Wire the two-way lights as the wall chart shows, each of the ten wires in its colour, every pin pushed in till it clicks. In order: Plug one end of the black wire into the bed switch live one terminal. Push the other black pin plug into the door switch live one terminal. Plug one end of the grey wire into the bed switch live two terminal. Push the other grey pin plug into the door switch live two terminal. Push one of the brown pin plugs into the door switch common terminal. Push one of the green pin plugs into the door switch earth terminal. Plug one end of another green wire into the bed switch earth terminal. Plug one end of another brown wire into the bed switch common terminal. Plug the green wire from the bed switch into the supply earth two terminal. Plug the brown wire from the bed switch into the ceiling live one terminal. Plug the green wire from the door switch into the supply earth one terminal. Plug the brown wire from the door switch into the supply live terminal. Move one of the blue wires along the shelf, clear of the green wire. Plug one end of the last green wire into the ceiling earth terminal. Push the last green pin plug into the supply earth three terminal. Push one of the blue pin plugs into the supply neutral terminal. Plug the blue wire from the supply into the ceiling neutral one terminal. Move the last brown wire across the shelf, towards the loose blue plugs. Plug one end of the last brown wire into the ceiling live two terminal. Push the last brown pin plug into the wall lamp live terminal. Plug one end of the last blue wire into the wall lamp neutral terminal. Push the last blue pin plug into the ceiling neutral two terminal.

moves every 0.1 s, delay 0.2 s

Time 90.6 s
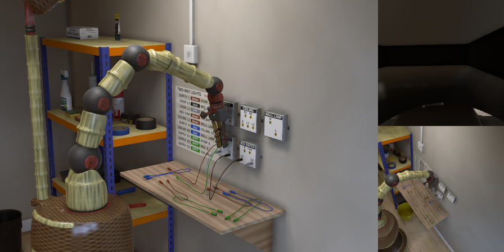C514 R539657815515598512559501419017e447552750

R496496498
R492492495
R485485490499504500500
R477478483499509500500
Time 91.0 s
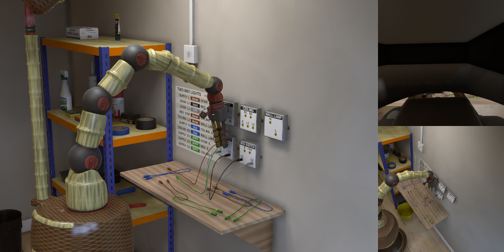C514 R538657815515598512559501419021e447551749

R474480476499515501509
R477489467499519502500
R485502459499522503500
R493513452499524503500
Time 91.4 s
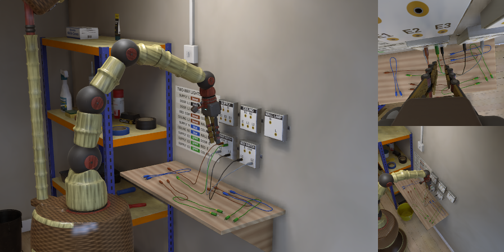C514 R529650806516598508546500411021e438546744

R496519447499524504500
R496521446500524504500
R496519446500525503500
R496520446499525503500
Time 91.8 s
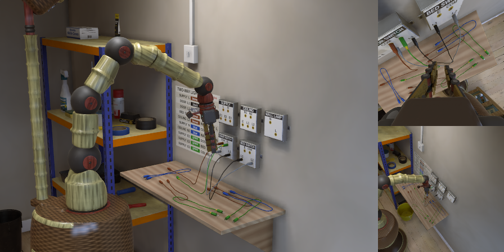C514 R526656786513599502513501401022e434543737

R496520446499524503500
R496520446500524502500
R495521447500525502500
R495522449500525503500
